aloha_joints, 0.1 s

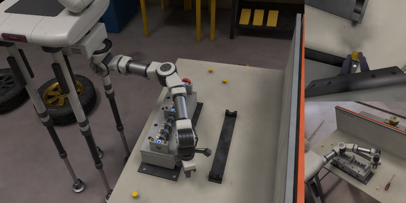R joints 2 95 98 66 83 85 82, 768 -361 868, -1 1 -100, 51 -86 -1, 22. Torso joints 615. Base. Camera 1005 -1088 1997, -32 66 -68, 93 34 -11
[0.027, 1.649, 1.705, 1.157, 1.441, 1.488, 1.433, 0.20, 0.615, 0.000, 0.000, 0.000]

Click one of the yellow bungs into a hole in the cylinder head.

[0.013, 1.717, 1.661, 1.176, 1.398, 1.551, 1.443, 0.11, 0.615, 0.000, 0.000, 0.000]
